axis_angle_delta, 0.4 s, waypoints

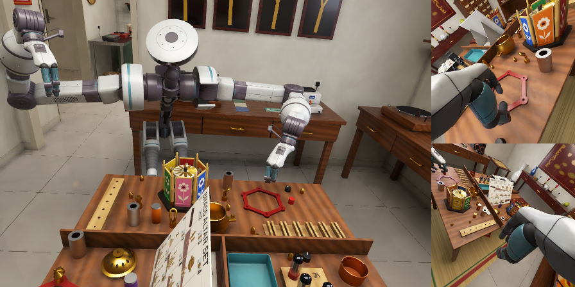R 422 -477 1154, 0 0 -100, 94 34 0, 24, tips 21 35 153, 30 80 155, 6 81 154. L 666 367 824, -1 0 -100, -71 70 0, 13, tips 24 -34 133, 26 -80 135, 8 -55 92. Base. Camera 1542 -189 1475, -85 28 -44, 27 96 8

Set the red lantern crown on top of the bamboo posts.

right position: 0.1 0.1 0.0; thumb: 0.1 -0.1 0.0; index: 0.0 0.0 0.0; middle: 0.0 0.0 0.0
left position: 0.1 0.2 -1.8; rotation: 0.55 -0.83 -0.04 0.3; gripper: 1.4; thumb: -0.1 0.0 0.0; index: -0.1 -0.3 0.0; middle: 0.0 0.0 0.1
base: 0.0 0.0 0.0
